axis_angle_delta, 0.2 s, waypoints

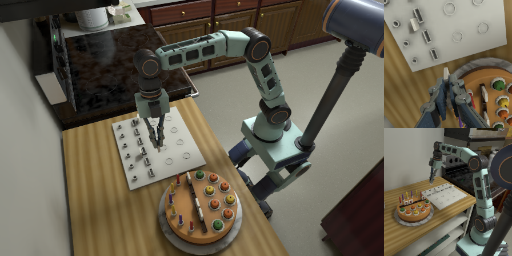R 561 34 1074, 6 21 -98, -100 6 -4, 7. Base. Camera 672 581 1759, -27 -61 -75, -92 39 1

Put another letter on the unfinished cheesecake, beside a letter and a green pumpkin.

position: -0.9 6.0 0.8; rotation: 0.28 0.65 -0.71 0.7; gripper: 0.7
base: 0.0 0.0 0.0
